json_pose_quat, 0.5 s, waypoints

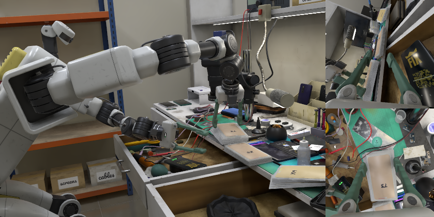R 799 -250 47, 13 36 -92, 94 -34 0, 87. L 626 -341 22, 59 -79 -14, -21 1 -98, 48. Camera 31 -1348 409, 40 89 -21, 90 -42 -8
{"right": {"position": [0.799, -0.250, 0.047], "rotation": [0.112, -0.803, -0.563, -0.161], "gripper": 0.087}, "left": {"position": [0.626, -0.341, 0.022], "rotation": [0.157, -0.295, 0.695, -0.637], "gripper": 0.048}}

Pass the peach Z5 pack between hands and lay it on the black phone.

{"right": {"position": [0.799, -0.251, 0.053], "gripper": 0.093}, "left": {"position": [0.627, -0.340, 0.022]}}
